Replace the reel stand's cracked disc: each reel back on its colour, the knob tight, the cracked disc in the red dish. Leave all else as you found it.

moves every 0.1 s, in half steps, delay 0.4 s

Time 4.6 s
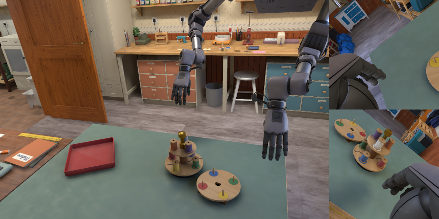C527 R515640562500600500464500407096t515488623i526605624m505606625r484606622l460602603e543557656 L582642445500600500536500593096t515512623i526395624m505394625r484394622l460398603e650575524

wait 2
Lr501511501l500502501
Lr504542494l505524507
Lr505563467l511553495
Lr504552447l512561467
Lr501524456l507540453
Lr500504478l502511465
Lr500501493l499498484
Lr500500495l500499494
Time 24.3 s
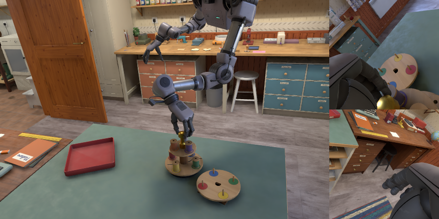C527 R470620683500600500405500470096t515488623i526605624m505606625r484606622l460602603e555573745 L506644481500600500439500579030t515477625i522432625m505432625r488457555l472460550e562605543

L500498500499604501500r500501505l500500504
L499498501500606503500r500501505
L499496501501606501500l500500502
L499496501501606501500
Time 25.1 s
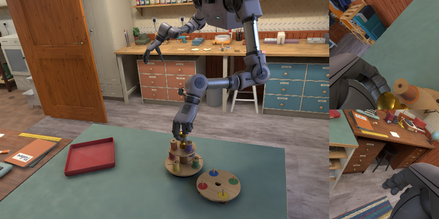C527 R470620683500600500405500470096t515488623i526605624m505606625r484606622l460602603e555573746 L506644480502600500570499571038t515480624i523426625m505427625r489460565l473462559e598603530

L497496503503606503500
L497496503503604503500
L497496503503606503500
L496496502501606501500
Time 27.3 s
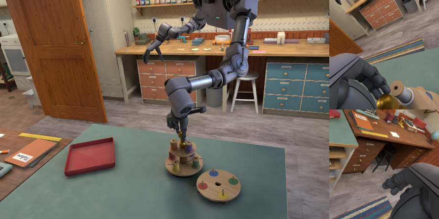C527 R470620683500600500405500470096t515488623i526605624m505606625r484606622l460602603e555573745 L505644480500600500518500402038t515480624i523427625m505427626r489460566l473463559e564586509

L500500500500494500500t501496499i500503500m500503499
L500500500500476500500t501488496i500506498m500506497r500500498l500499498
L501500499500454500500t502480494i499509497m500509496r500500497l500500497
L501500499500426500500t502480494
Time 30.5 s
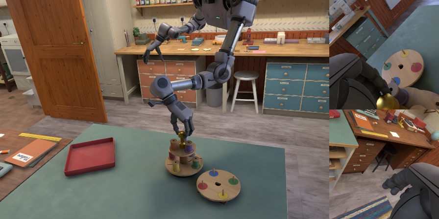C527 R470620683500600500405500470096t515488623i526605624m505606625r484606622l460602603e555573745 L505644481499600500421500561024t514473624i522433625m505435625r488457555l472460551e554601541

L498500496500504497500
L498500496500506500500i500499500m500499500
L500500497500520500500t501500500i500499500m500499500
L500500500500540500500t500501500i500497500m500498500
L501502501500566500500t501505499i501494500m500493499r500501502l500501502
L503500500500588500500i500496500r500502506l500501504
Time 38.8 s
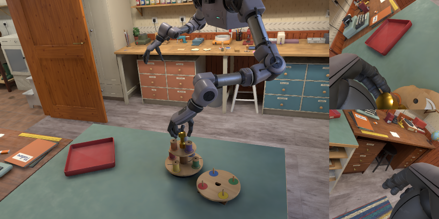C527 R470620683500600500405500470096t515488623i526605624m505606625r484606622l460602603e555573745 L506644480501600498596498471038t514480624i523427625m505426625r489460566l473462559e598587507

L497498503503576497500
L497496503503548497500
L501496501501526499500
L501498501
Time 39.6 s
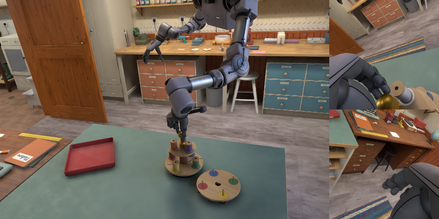C527 R470620683500600500405500470096t515488623i526605624m505606625r484606622l460602603e555573745 L506643481500600500518500402038t514480624i523427625m505426625r489460566l473462559e565586509

Lm500505500
L500500500500498500500t500496500i500504500m500505500
L500500500500496500500t500496500i500504500m500505500
L500500500500492500500i500504500m500504500
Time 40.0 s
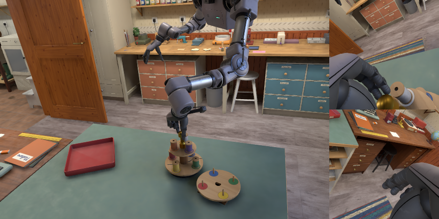C527 R470620683500600500405500470096t515488623i526605624m505606625r484606622l460602603e555573745 L505643481500600500519500402038t515480624i523427625m505426625r489460566l473462559e565586509

L500500500500476500500t500498500i500501500m500502500
L500500500500454500500t501491498i500504499m500504498r500500498l500500499
L501500499500426500500t502483495i499507498m500507497r500500497l500500497
L501502499500404500500t502481494i499509497m500509496
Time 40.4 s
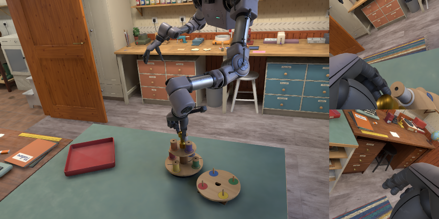C527 R470620683500600500405500470096t515488623i526605624m505606625r484606622l460602603e555573745 L505643481500600500522500402028t515475624i522432625m505433626r489460566l473462559e566586509

L501500499500396500500t502480494i499511497m500510496r500500497
L501500501499392501500t502481495r500500497l500500498
L501500501499390501500l500500498
L500500500500392503500r500500497l500500498
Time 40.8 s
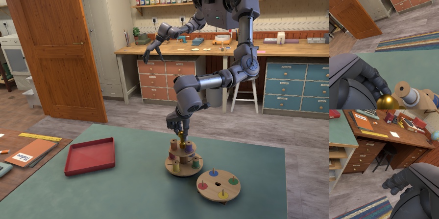C527 R470620683500600500405500470096t515488623i526605624m505606625r484606622l460602603e555573746 L505643480501600500561499420025t515473624i522432625m505434625r489460564l473462557e585587506

L500500500499392501500l500499498
L500500500499392501500
L500500500497390500500t503481494r500499498l500499498
L500500500497390500500
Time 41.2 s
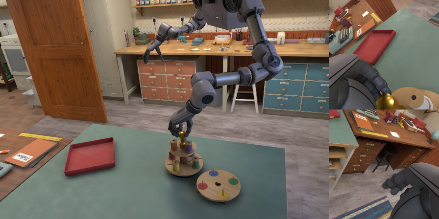C527 R470620683500600500405500470096t515488623i526605624m505606625r484606622l460602603e555573745 L506643481502600500598498478024t514473624i522432625m505434625r489460561l473462555e601588508

L499500499497392500500
L499500499499394499500m500509497r500499499l500499499
L499500499497390497500
L500500500498390496500
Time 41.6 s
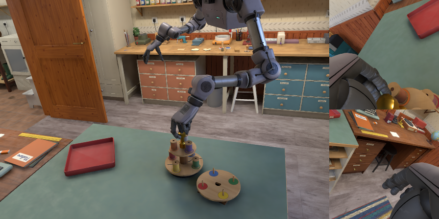C527 R470620683500600500405500470096t515488623i526605624m505606625r484606622l460602603e555573745 L506643481500600501583499555024t515473624i522433625m505434625r488460558l473461553e602599524

L500500500500392497500r500499499l500499499
L500500500500392497500
L500500500498392496500
L500500500498400496500
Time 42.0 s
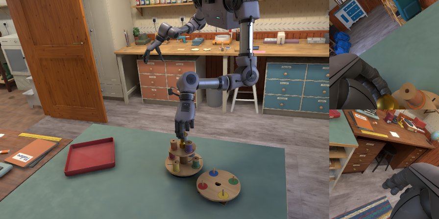C527 R470620683500600500405500470096t515488623i526605624m505606625r484606622l460602603e555573745 L505643481499600501517499599025t515474624i522433625m505435625r488458557l472460551e583608541

L500500500500436497500
L500500500500476497500
hold
hold
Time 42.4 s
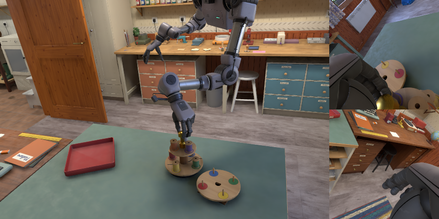C527 R470620683500600500405500470096t515488623i526605624m505606625r484606622l460602603e555573745 L505643481499600501434499575024t514474624i522433625m505435625r488457556l472460551e557602541

Lt503485496i499507498m500506498
L501500499500502500500t501495499i500502499m500502499
L501500499500504500500t500501500i500499500m500499500
L501500499500506500500
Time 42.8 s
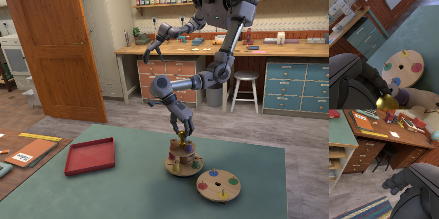C527 R470620683500600500405500470096t515488623i526605624m505606625r484606622l460602603e555573745 L505643481500600500421500561024t514473624i522433625m505435625r488457556l472460551e554601540

L500500500500524500500i500499500m500499500
L500500500500546500500t500500499i500499500m500499500
L501502501500570500500t500502500i500497500m500497500
L500502500500592500500t500505500i500495500m500493500r500501503l500501502
L501500499500602500500m500494500r500501505l501502505
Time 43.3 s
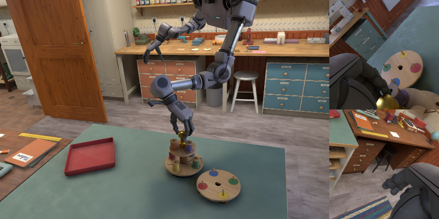C527 R470620683500600500405500470096t515488623i526605624m505606625r484606622l460602603e555573745 L505643481500600500424500565028t514476624i522432625m505433625r488457556l472460551e556602541

L501500499501602501500t500502500r500501505l501502506
L500500500500602503500m500499500r500501506l500502506
L500500500500602503500r500501505l500501504
L500500500501602501500r500501504
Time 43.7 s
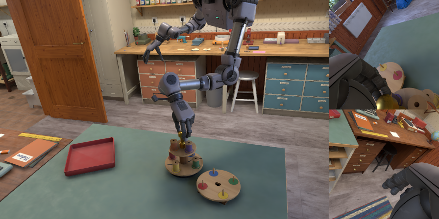C527 R470620683500600500405500470096t515488623i526605624m505606625r484606622l460602603e555573745 L505643481501600501473500596035t514479624i523428625m505428625r488458557l472460552e572607543

L500498500501602501500l500500501
L500498500501602501500l500500501
L500500500503604503500
L500500500503602503500
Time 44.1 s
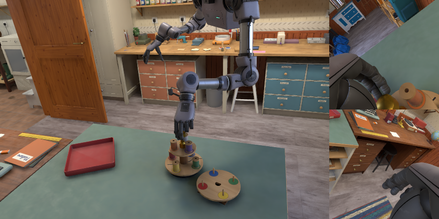C527 R470620683500600500405500470096t515488623i526605624m505606625r484606622l460602603e555573746 L506644481501600500548500588038t515480624i523427625m505426625r489459564l473463558e593605534

L500500500503602500500r500500501
L500498500503604500500
L499496499504604501500
L499496499504604501500
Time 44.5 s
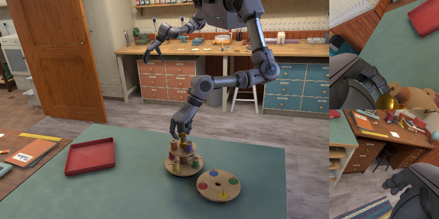C527 R470620683500600500405500470096t515488623i526605624m505606625r484606622l460602603e555573745 L506644481501600499596499529038t515480624i523427625m505426625r489460565l473463559e604593516

L497496500503602500500
L499498501503604500500
L499498501503598500500
L499496501501578499500
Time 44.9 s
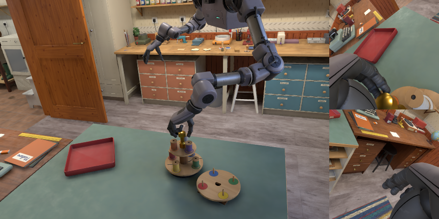C527 R470620683500600500405500470096t515488623i526605624m505606625r484606622l460602603e555573745 L506644481501600499592499462038t515480624i523427625m505426625r489460566l473463560e598587507

L497496503503550497500
L500498503503524497500
hold
hold
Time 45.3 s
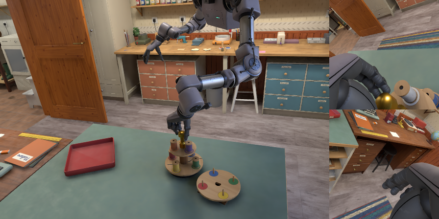C527 R470620683500600500405500470096t515488623i526605624m505606625r484606622l460602603e555573745 L506644480499600499541500409038t515480624i523427625m505426625r489460566l473463560e574587507

hold
Lt500499500i500501500m500502500
L500500500499498499500t500496500i500504500m500505500
L500500500499496499500i499508500m500505500
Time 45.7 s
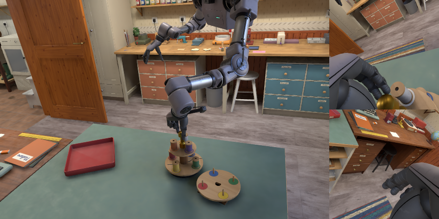C527 R470620683500600500405500470096t515488623i526605624m505606625r484606622l460602603e555573745 L505643481500600500518501402038t515480624i523427625m505426625r489460566l473463560e565586509

L500500500500496500500t500496500i500504500m500505500
Lt500497500i500504500m500505500
L500500500500494500500t500497500i500499500
L500500500500474500500t501501500m500501500
L501500499500452500500t501493498i500503499m500503498r500500499l500500499
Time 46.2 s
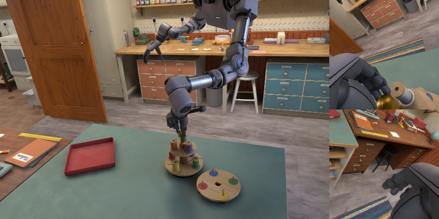C527 R470620683500600500405500470096t515488623i526605624m505606625r484606622l460602603e555573745 L505643481501600500520500402030t515476624i522432625m505431625r489460566l473463560e565586509

L503502500500426500500t502485496i499508498m500506497r500500497l500500497
L501502499499404501500t502481495i499510498m500510496
L503500500499396501500r500500497
L501500501499392501500i499510498r500500497l500500498
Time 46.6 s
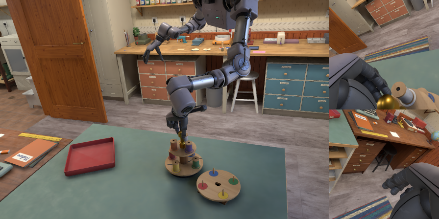C527 R470620683500600500405500470096t515488623i526605624m505606625r484606622l460602603e555573745 L505643481501600500529500404028t515476624i522431625m505434626r489460566l473463560e568586509

L500500500500394503500l500500498
L501500501500392503500r500500497l500500498
L500502500499394501500r500500497l500500498
L499502501499394501500
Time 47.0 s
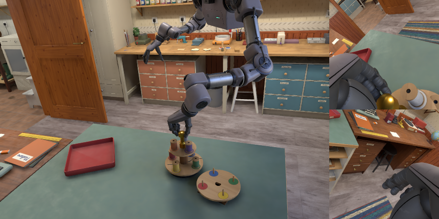C527 R470620683500600500405500470096t515488623i526605624m505606625r484606622l460602603e555573746 L505643480502600499587498450025t514473623i522432625m505434625r489460563l473463557e596587507

L499500501497390500500r500499497l500499498
L500500500497392500500
L500502500497392500500
L500500500499392499500r500499499l500499499
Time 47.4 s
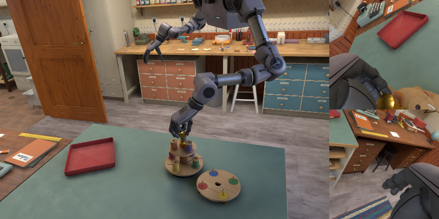C527 R470620683500600500405500470096t515488623i526605624m505606625r484606622l460602603e555573745 L505643481501600501596499528024t515473624i522433625m505435625r489459559l473463554e604596519

L499500499499392499500
L499502499497394497500
L499500501498394496500t503482495m500507497r500499499l500499499
L500500500500392497500
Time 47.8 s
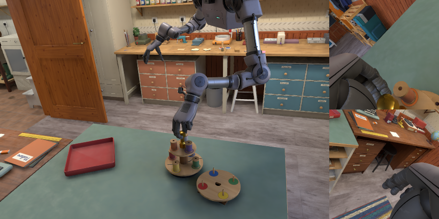C527 R470620683500600500405500470096t515488623i526605624m505606625r484606622l460602603e555573745 L506643481500600501554500584024t514473624i522433625m505435625r488459557l473462552e594605534

L499502499499392499500
L500500500500400497500
L500500500500438497500
hold
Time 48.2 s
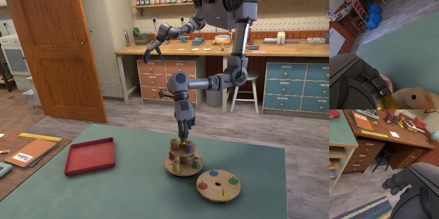C527 R470620683500600500405500470096t515488623i526605624m505606625r484606622l460602603e555573745 L505643481499600501467499594024t514474624i522433625m505435625r488457556l472460551e566606543

hold
hold
Lt503486496i499507498m500506498
L500500500500502500500t501495499i500502499m500502499
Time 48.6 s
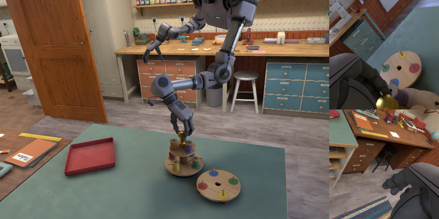C527 R470620683500600500405500470096t515488623i526605624m505606625r484606622l460602603e555573745 L505643481500600500421500561024t514474624i522433625m505435625r488457555l472460551e554601540

Lt500501500i500499500m500499500
L500500500500506500500
L500500500500524500500t500501500i500499500m500499500
L500502500500546500500i500499500m500499500
L500502500500570500500t500503500i500497500m500497500
